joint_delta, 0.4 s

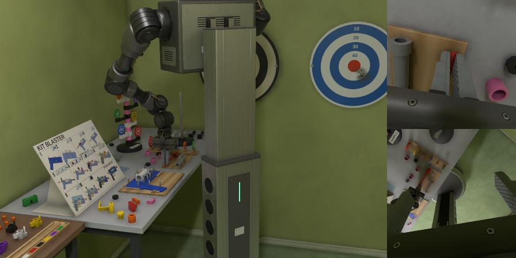R joints 134 13 -133 75 -74 48 142, 590 -228 641, 0 0 -100, 0 -100 0, 110. L joints 52 8 -117 83 -53 -34 116, 323 77 26, 0 0 -100, 73 68 0, 6. Torso joints 932. Base. Camera -1521 959 716, 84 -48 -25, -50 -87 -3

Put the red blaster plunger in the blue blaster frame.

R501499501501499500502500 L531574491676448440593494 B500500500
